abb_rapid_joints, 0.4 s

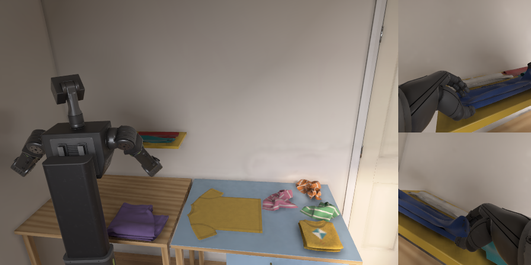R joints 30 17 -38 118 -1 -73 58, 563 -32 1204, 44 32 -84, 90 -12 42, 20, tips 12 23 104, 17 56 105, 3 55 105, -11 56 102, -23 57 92. L joints 27 44 -19 94 88 -41 0, 598 208 1199, 21 -71 -67, -90 14 -42, 27, tips 13 -19 104, 20 -59 105, 6 -59 105, -8 -34 55, -18 -33 50. Torso joints 940. Base. Camera -1212 -596 1906, 93 2 -36, 1 -100 -5
T_ROB_R: MoveAbsJ [30.4,17.3,-38.5,117.6,-1.0,-73.3,57.5], vmax, fine, tool0;
T_ROB_R: g_MoveTo 20.0;
T_ROB_R: Set_thumb [12.4,22.8,104.3];
T_ROB_R: Set_index [17.5,56.0,105.0];
T_ROB_R: Set_middle [3.2,54.8,105.4];
T_ROB_R: Set_ring [-10.6,55.8,102.1];
T_ROB_R: Set_little [-23.3,57.5,91.6];
T_ROB_L: MoveAbsJ [26.9,43.9,-18.8,94.3,88.3,-41.1,0.4], vmax, fine, tool0;
T_ROB_L: g_MoveTo 27.4;
T_ROB_L: Set_thumb [12.6,-19.2,104.4];
T_ROB_L: Set_index [20.2,-59.2,105.2];
T_ROB_L: Set_middle [5.6,-59.3,105.4];
T_ROB_L: Set_ring [-8.2,-34.0,55.4];
T_ROB_L: Set_little [-18.0,-32.8,50.3];
Set_torso [939.9];
Set_base [0.0,0.0,0.0];

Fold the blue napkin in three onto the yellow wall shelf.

T_ROB_R: MoveAbsJ [33.4,19.7,-36.9,116.1,8.9,-70.6,52.6], vmax, fine, tool0;
T_ROB_R: g_MoveTo 8.3;
T_ROB_R: Set_thumb [12.5,28.7,104.3];
T_ROB_R: Set_index [17.4,49.9,105.0];
T_ROB_R: Set_middle [3.2,47.2,105.4];
T_ROB_R: Set_ring [-10.6,48.2,102.1];
T_ROB_R: Set_little [-23.3,49.8,91.6];
T_ROB_L: Set_thumb [12.1,-18.9,104.4];
T_ROB_L: Set_middle [5.6,-59.2,105.4];
T_ROB_L: Set_ring [-8.2,-34.2,55.6];
T_ROB_L: Set_little [-17.8,-32.8,50.4];
Set_base [-0.1,0.0,0.0];
